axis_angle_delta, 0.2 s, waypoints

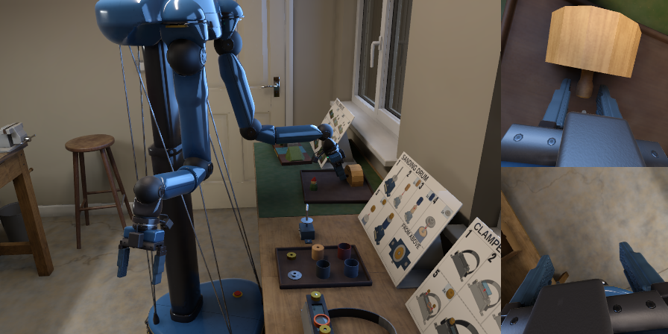R 61 -612 127, -4 -42 -91, -100 9 0, 94. L 540 351 42, 35 11 -93, 34 -94 2, 38. Base. Camera 572 -1386 765, -24 90 -37, 97 24 -3

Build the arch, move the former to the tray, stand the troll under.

right position: -0.1 0.1 0.0
left position: -2.4 -1.0 2.2; rotation: -0.79 0.26 0.56 15.0
base: 0.0 0.0 0.0
